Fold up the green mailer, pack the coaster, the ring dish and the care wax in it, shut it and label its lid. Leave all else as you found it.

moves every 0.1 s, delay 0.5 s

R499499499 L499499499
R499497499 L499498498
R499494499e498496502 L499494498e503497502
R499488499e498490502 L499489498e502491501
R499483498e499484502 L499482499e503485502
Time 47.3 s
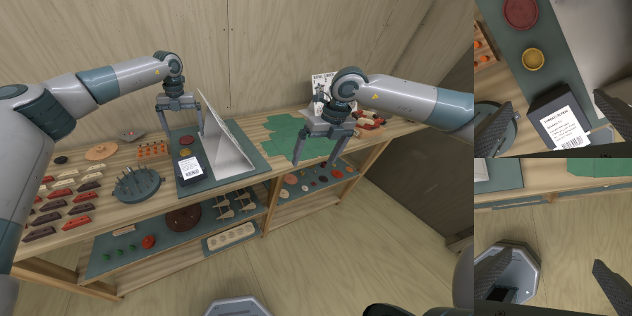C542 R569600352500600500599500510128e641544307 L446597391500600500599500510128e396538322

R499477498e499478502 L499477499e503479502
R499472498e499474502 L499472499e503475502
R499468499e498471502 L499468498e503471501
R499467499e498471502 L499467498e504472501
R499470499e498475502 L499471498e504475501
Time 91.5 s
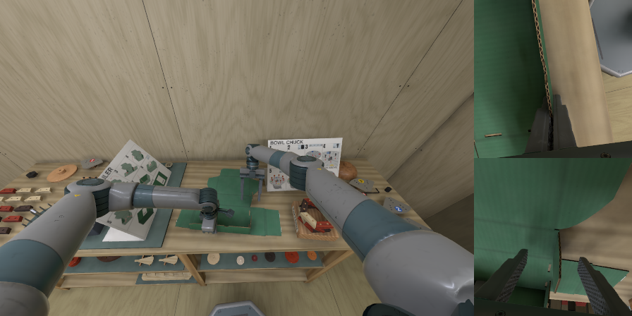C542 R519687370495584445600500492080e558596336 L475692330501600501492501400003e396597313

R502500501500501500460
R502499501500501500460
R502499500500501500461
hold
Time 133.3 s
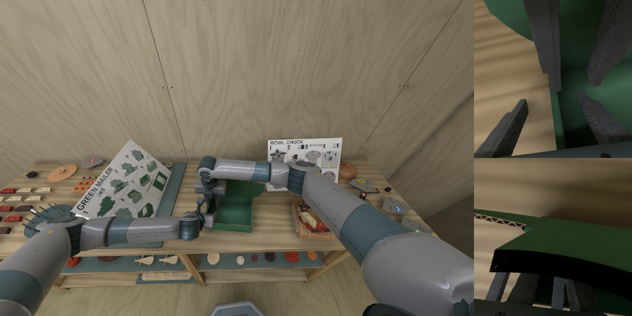C542 R473674353498600500600502491034e556600334 L464689353507577564600499490080e381613291

R554469517498490506500 L498452478480500502500e497460526
R554473520498489507500 L499462477478500502500e501463525
R555482522498488507500 L501476473477500503500e504472521
R556488522499488507500 L502486471477500503500
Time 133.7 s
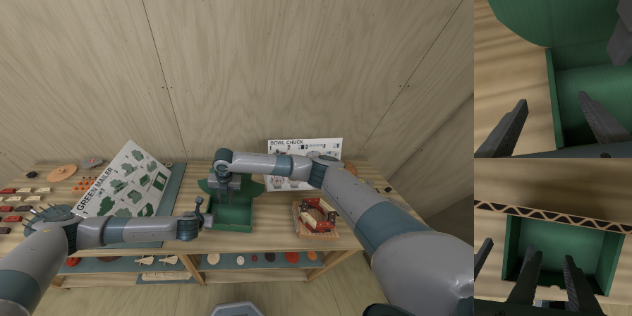C542 R490662351498600501600502494034e573595336 L464682349506578562600499491080e379612292

R557495522499487508500 L502492469476500502500
R559499523499487508500 L501494469476500502500
R559502523499487508500 L501495476482500501500
R559502524499487508500 L501497487490500501500
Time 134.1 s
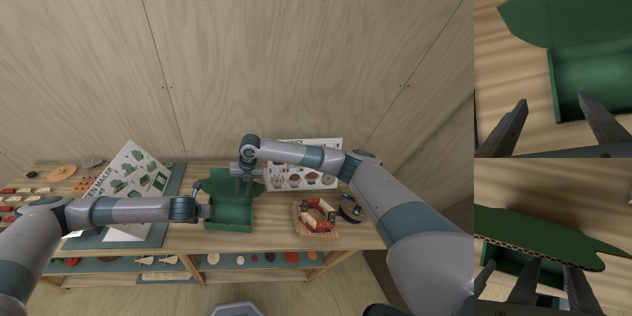C542 R511651358490599497599511507034e599587332 L463666339504592540600499491080e377597300

R559502523499487508500
R558502523499487508500
R544502517500490506500
R525501509500494503500
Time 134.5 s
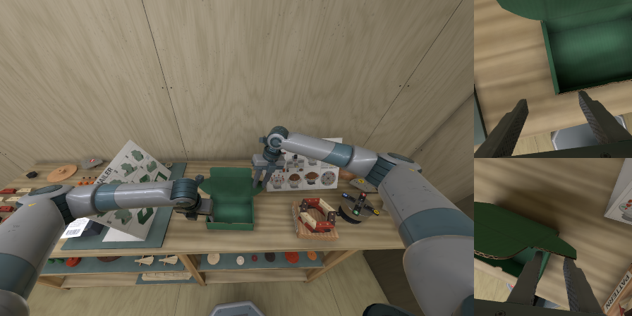C542 R529650365482598494596519521034e612585326 L464664331502599516600500491080e379594304

hold
hold
hold
hold
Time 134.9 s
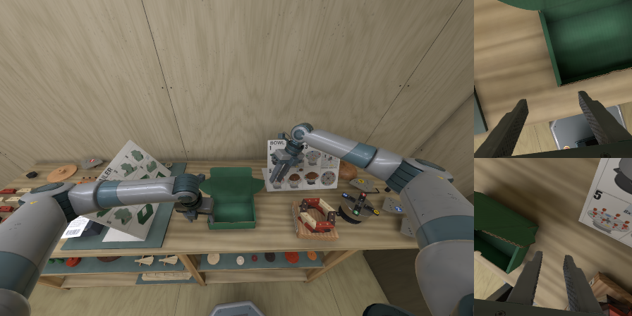C542 R549651373473596488589529535034e624584318 L464663329501599511600500491080e380593305

hold
B500501499
B500508491
B501520479
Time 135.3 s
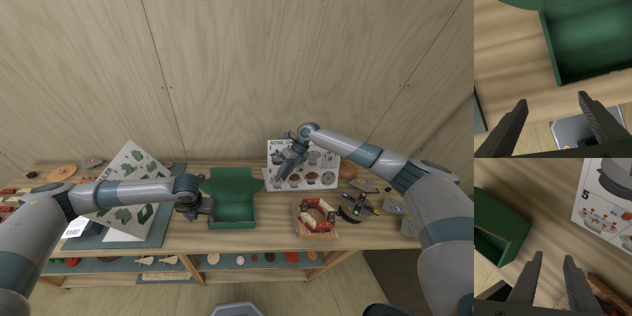C542 R553651375472595487587531538034e626584316 L464663329501599511600500491080e380593305

B502533466
R495497498 B503544455
B504553446
B505559439
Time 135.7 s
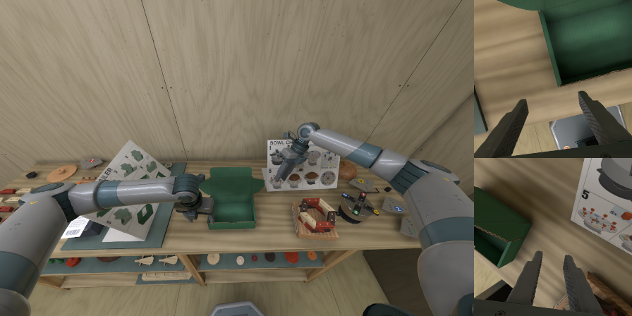C542 R553651375472595488587531538034e625584316 L463663329501599511600500491080e379593305

B506563435
B506564433
B506562434
B506558438
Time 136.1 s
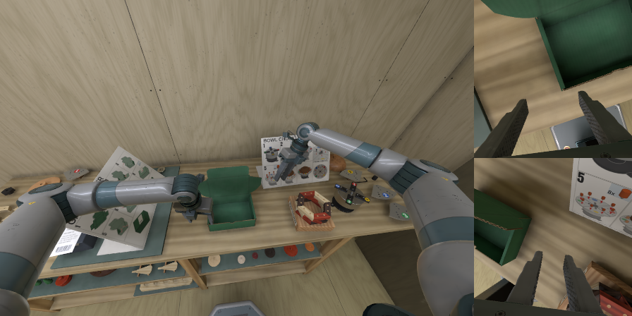C542 R552651375472595488587531538034e625583320 L463663329501599511600500491080e379593302

B505553445
B503544454
B502534464
L502499498 B501522476
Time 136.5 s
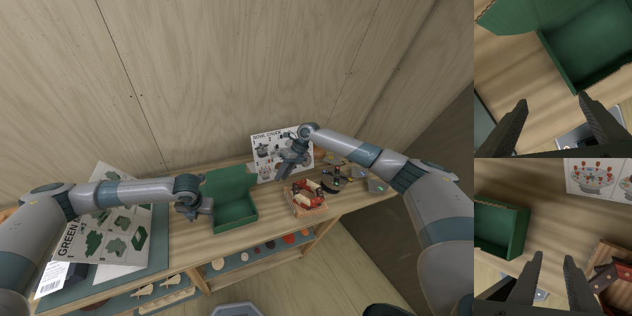C542 R553651375472595488587531538034e627584320 L464663329501599511600500491080e381593302

hold
hold
hold
hold
